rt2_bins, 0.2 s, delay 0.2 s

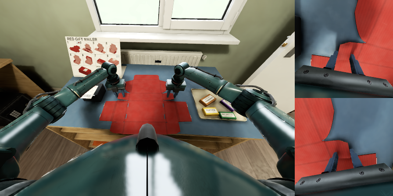R 550 -164 31, 0 7 -100, -2 -100 -7, 37. L 553 185 30, -1 -7 -100, 2 -100 7, 38. Base. Head 0 50. Camera 105 0 533, 64 0 -76, 0 -100 0

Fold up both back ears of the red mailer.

0 136 135 143 133 129 129 174 136 115 143 123 128 127 174 128 128 128 128 128
